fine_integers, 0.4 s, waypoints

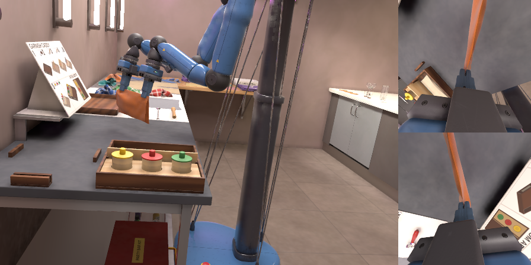R 544 -61 1033, 17 17 -97, 68 69 25, 2. L 426 60 1032, 17 18 -97, -68 -69 -24, 2. Base. Camera 234 1537 1286, -4 -97 -26, -99 1 10
54393,-6130,103278,11506,27995,3479,202,42564,5998,103198,-26901,11078,-1340,213,0,0,0

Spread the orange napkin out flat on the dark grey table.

54437,-6032,103261,11510,27990,3448,301,42600,6095,103169,-26913,11091,-1347,301,-24,-441,-727
